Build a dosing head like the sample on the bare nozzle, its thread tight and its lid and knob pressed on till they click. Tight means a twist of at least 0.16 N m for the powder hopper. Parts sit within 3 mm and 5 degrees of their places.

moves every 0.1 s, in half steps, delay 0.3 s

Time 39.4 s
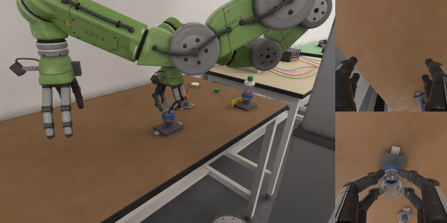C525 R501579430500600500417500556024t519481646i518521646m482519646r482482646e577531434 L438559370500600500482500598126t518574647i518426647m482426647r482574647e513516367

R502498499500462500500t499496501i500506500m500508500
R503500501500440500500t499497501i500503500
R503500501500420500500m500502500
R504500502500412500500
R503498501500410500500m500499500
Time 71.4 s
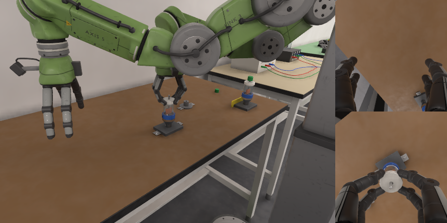C525 R501571430500600500403500477022t519482645i518519645m482519645r482481645e577524434 L439559370500600500482500598126t518574647i518426647m482426647r482574647e513517367

R503502501t499500500i500499500m500500501r500501500
R503498501t500499500i500501500m500501500r500499500
Rt500499500i500501500m500501500r500499500
Rt500499500i500502500m500501500r500499500
R504498500t500498500i500502500m500502500r500498500
R504488500t499490500i500509500m500510500r500491500
R503468501t499488501i500511501m500512501r500489501
R507452508t499492501r500492501
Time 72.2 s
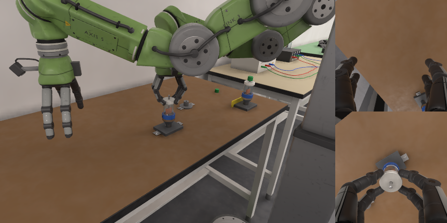C525 R501571430500600500403500477027t519479645i518522645m482521645r482478645e576524434 L438559370500600500482500598126t518574647i518426647m482426647r482574647e513517367

R515444521t500498501i500503501m500503501
R519456547
R520486579
R519510598
R521518604
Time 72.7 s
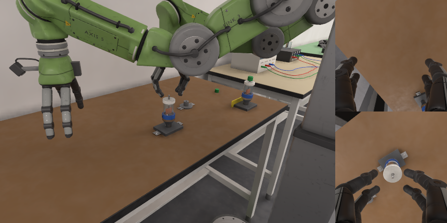C525 R502562432500600500403500477049t518468647i518533646m482533647r482468646e577521434 L438559370500600500482500598126t518574647i518426647m482426647r482574647e513517367

R522518603
R526518601
R531518598
R539518596
R545520594
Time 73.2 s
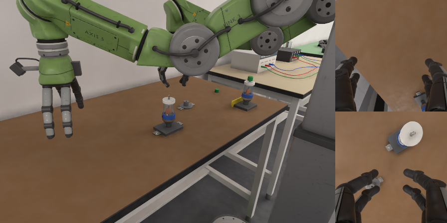C525 R507563457500600500403500477048t519468647i518532647m482532647r482468646e580520440 L438559371500600500482500598126t518574647i518426647m482426647r482574647e513517367

R550520594
R555520591e515500517
R560522585e516500516
R565524580e517504513
R568524578e515506514
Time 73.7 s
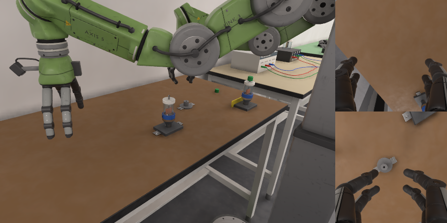C525 R517568483500600500403500477048t519468647i518532647m482532647r482468646e583522445 L439559370500600500482500598126t518574647i518426647m482426647r482574647e513517367

R572524573e515506514
R576526568e517506513
R580530564e518506510
R583530560e516504511
R580532559
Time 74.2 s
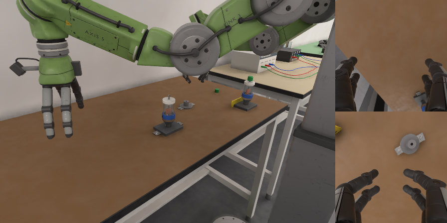C525 R534575505500600500403500477048t519468647i518532647m482532647r482468646e587523450 L439559370500600500482500598126t518574647i518426647m482426647r482574647e513517367

R577534561
R570536565
R558532570
R544526562
R532520546
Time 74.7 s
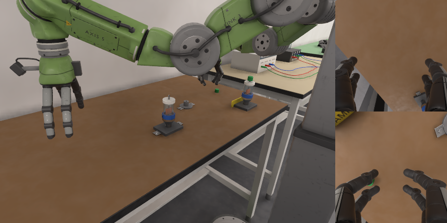C525 R555584521500600500403499477048t519468647i518532647m482532647r482468646e592524454 L439559370500600500482500598126t518574647i518426647m482426647r482574647e513517367

R519512528
hold
hold
hold
hold
